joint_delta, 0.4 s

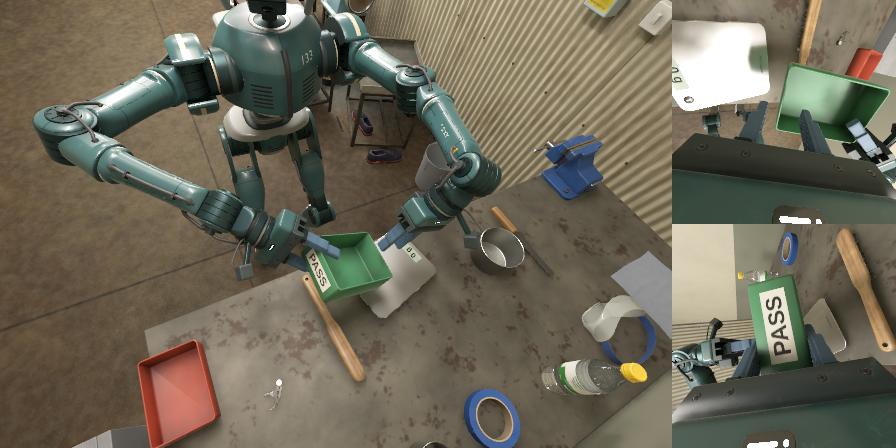R joints 110 47 -110 94 122 -20 52, 613 -106 219, 58 70 -41, -1 -50 -87, 54. L joints 106 4 -100 25 -47 90 -157, 629 42 214, -1 -49 -87, 0 -87 49, 45. Torso joints 361. Camera 810 -242 765, -41 30 -86, 43 90 11

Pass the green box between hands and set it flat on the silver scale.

R500501501502500501502490 L498503499512498491505500
